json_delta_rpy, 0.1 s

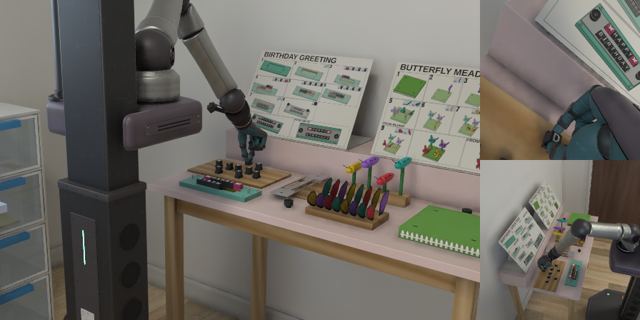R 609 103 43, 1 0 -100, 100 1 1, 2, tips 15 34 124, 16 58 125, 7 44 67, -10 40 59, -21 40 53. Base. Camera -1005 -1055 589, 77 57 -27, 60 -80 2

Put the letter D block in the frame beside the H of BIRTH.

{"arm": {"position": {"x": -9.0, "y": -3.1, "z": 4.7}, "rotation": {"roll": 0.0, "pitch": -0.3, "yaw": 0.0}, "grip": 0.00, "middle": {"middle_x": 0.0, "middle_y": 0.0, "middle_z": -0.9}}}
